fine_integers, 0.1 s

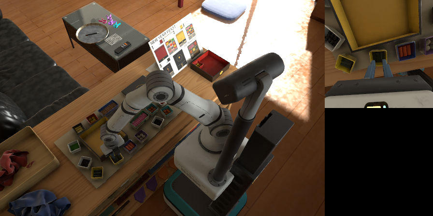R 381 401 81, 1 0 -100, -13 -99 0, 20. Base. Camera -212 643 1308, 42 -41 -81, -70 -71 0
38079,40052,8073,31322,-2088,109,2042,0,0,0

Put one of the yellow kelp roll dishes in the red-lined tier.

38084,40472,7250,31410,-2088,107,2042,1,0,-1
